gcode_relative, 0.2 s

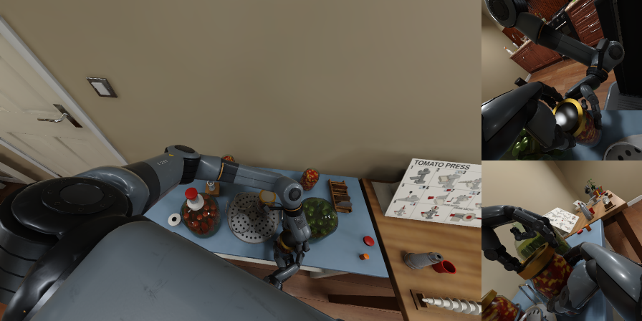R 334 -74 61, 91 36 -21, 37 -93 1, 70, tips 15 3 123, 27 90 125, 6 90 124, -13 42 57. L 346 -74 133, 1 0 -100, 60 80 0, 63, tips 16 -8 124, 28 -90 125, 6 -85 124, -14 -43 56. Base. Head 25 53. Camera 118 30 834, 54 25 -80, 42 -91 0

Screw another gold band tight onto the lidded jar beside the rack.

T1 G91 G1 X-4.0 Y2.4 Z-0.3 A0.0 B0.0 C0.0 S55.2
T2 G91 G1 X-3.5 Y2.1 Z-0.3 A0.0 B0.0 C0.0 S47.4
